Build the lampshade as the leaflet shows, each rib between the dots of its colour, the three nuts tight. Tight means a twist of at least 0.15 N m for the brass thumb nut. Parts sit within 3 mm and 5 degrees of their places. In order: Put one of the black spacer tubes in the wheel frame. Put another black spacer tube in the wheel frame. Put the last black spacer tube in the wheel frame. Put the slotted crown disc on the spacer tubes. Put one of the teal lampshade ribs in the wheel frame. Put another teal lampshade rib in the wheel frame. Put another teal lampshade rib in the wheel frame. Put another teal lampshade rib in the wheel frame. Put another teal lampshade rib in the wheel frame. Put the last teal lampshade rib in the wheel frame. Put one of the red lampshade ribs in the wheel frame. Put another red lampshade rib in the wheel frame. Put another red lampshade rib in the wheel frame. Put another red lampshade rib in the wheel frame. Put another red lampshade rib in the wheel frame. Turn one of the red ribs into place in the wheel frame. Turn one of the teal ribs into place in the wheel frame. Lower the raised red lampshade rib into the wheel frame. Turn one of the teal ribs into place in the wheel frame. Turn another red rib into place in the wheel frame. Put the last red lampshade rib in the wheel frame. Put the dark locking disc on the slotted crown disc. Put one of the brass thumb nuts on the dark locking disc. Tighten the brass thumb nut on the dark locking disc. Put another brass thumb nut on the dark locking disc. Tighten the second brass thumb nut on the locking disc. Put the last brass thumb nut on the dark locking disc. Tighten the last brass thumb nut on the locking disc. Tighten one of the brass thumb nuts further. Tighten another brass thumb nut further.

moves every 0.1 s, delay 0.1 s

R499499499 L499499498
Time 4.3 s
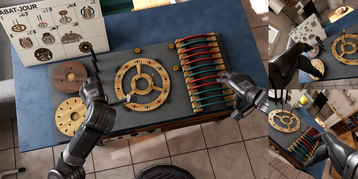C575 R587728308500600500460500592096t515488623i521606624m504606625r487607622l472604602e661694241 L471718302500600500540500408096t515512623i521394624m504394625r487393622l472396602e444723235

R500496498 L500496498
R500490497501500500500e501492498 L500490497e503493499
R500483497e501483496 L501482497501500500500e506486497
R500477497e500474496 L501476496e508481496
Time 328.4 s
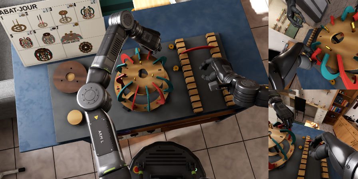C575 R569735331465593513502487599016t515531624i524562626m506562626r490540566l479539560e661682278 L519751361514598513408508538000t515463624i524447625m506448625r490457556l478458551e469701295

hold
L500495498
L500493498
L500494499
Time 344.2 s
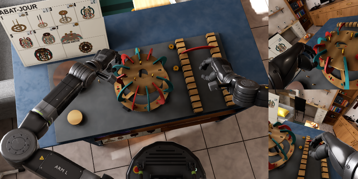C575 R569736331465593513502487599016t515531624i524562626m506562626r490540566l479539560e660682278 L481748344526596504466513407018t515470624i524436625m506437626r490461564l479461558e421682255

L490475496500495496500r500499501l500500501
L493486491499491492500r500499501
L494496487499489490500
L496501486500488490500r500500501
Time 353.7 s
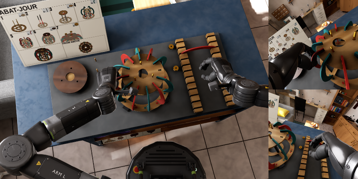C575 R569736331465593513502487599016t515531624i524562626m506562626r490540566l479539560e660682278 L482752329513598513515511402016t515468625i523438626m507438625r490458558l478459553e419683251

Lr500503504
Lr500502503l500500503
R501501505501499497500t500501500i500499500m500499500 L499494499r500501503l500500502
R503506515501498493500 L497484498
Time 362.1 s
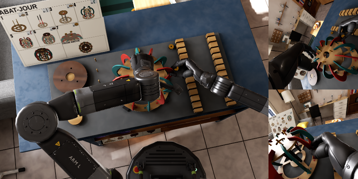C575 R542763341417556496492495600000t515538624i524553626m506553625r490542556l478542551e649727276 L506720326474597504482500402020t515471625i523436626m506436625r490460566l478461559e441658272

R500500499t500499500r500499500
Rt500498500i500502500m500502500
Rt500498500i500502500m500502500
Rt500496500i500506500m500505500r500500501l500499501
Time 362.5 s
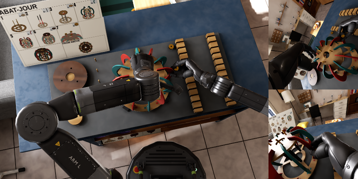C575 R542763341417556496492495600005t515535624i524555626m506555625r490542556l478542551e649727276 L506720326474597504482500402020t515471625i523436626m506436625r490460566l478461559e441658272

Ri500506500m500505500r500499504
Rt500499500l501498505
R501498499t500499500i500503500m500503500r500499507l501499503 L499500498500500499500
R505495500t500495500i500506500m500506500l501499506 L491505494500499496500
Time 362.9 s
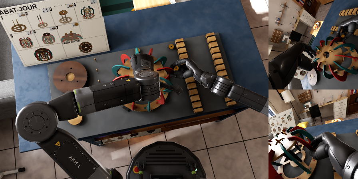C575 R542763341417556496492495600013t515532624i524561626m506561625r490540560l478540554e649727276 L506720326475597504482500402020t515471625i523436626m506436625r490460566l478461559e441658272

R510492501i500505500r500500504 L481512490500497493500
R515487503r500500502l500499504 L469520484500495488500
R516483507500501499500r500500502 L460527479499494484500
R505483517500502496500r500500501e499476513 L456530477499494483500
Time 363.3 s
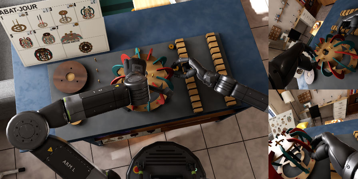C575 R547759342417556496492495600023t514528624i524566626m506566625r490540565l478539559e653721276 L498727321487599503487501401020t515471625i523436626m506436625r490460566l478461559e426669259

R493485526499503493500 L457533478499494484500
R485487531499504492500 L463538481499495486500
R484490530499504491500 L469542484499496488500
R484496523499504493500 L481540489500497491500
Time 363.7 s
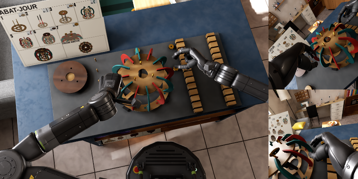C575 R544754353423563499496496600024t515527624i524566626m506566625r490540566l478539560e645713286 L481742313509600501495502400020t515471625i523436626m506436625r490460566l478461559e414686236

R485503514499503495500 L492536495500498495500
R489510503500502497500 L500531500
R492513496 L504526502
R495509495 L505515501
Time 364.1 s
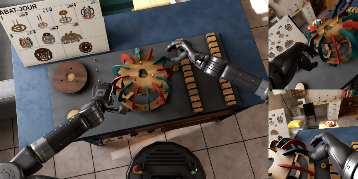C575 R538757358427569501500498600024t515527624i524566626m506566625r490540566l478539560e638715288 L478757311516599501497502400020t515471625i523436626m506436625r490460566l478461559e414689236

R497503499 L504504498
R498499501 L503499496
R498498501 L503498495
L503498496
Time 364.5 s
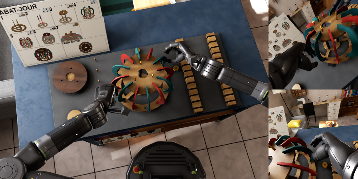C575 R537758358427569501500497600024t515527624i524566626m506566625r490540566l478539560e637716289 L479760311516599501497502400020t515471625i523436626m506436625r490460566l478461559e414689236

R500499501
Re498495503 L502499498
R500499500 L503499498
R500498500
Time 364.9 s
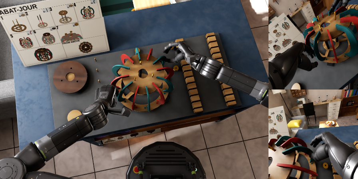C575 R536758359427569502500497600024t515527624i524566626m506566625r490540566l478539560e636714289 L480760310516599501497502400020t515471625i523436626m506436625r490460566l478461559e414689236

hold
hold
hold
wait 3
R510492503 L492496497
